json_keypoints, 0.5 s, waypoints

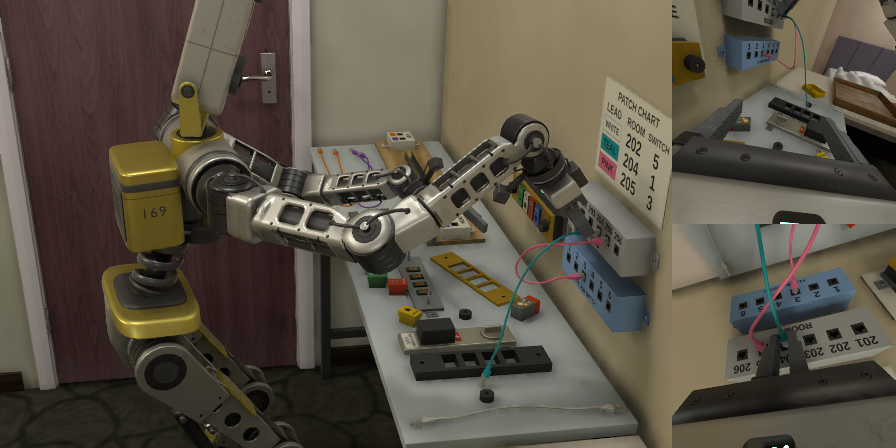R 577 -518 285, 57 -11 -82, 23 97 3, 13. L 504 -220 157, 10 -98 -15, -100 -10 0, 110. Base. Camera -308 -1661 939, 32 85 -42, 93 -36 0
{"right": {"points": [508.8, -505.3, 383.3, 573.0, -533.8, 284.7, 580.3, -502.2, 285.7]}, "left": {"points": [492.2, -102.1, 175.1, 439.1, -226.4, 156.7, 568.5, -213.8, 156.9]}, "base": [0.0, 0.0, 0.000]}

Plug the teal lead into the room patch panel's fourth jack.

{"right": {"points": [516.4, -492.7, 384.8, 575.7, -531.9, 287.0, 582.3, -504.2, 284.1]}, "left": {"points": [492.3, -102.0, 175.0, 439.2, -226.4, 156.6, 568.6, -213.8, 156.8]}, "base": [0.0, -0.1, 0.000]}
